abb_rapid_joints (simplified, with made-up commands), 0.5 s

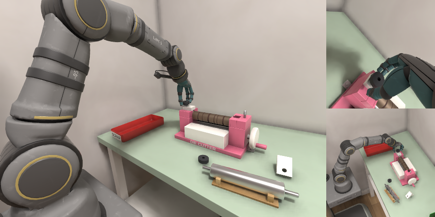R joints 8 18 13 92 -9 35 10, 578 29 149, -1 1 -100, 100 -2 -1, 43, tips 13 11 105, 18 67 105, 4 67 105. Torso joints 499. Base. Camera 21 -308 313, 74 62 -28, 62 -78 -8
MoveAbsJ [8.3,17.8,12.6,92.1,-9.4,34.5,9.7], v10, fine, tool0;
g_MoveTo 43.1;
Set_thumb [13.1,11.1,104.6];
Set_index [18.1,66.6,105.1];
Set_middle [3.7,67.1,104.8];
Set_torso [499.0];
Set_base [0.0,0.0,0.0];

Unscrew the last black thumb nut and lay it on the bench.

MoveAbsJ [-11.4,20.7,-2.0,87.5,-32.0,47.4,58.9], v200, fine, tool0;
g_MoveTo 43.5;
Set_thumb [13.2,10.8,104.6];
Set_index [18.1,66.8,105.1];
Set_middle [3.7,67.3,104.8];
Set_base [0.0,-0.1,0.0];
